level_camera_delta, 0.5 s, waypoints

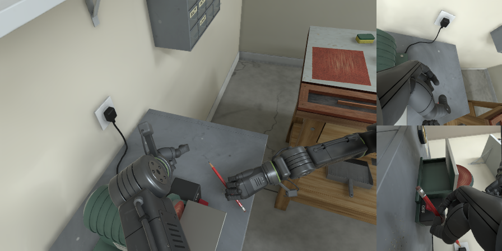R 60 649 355, -69 67 29, -63 -36 -69, 0, tips 15 29 90, 16 45 92, 5 38 54, -8 35 49, -18 34 44. L -54 441 353, 65 37 66, 71 -60 -36, 13, tips 14 -22 90, 14 -58 92, 5 -36 62, -9 -34 56, -18 -33 50. Camera 719, -6 72 69, 100 8 0

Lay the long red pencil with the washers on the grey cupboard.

R507537499500508452501t500504498i500495497m500500500r500499501l500500500 L500500500500500499501t500501500i500500500m500499499r500500499l500500500
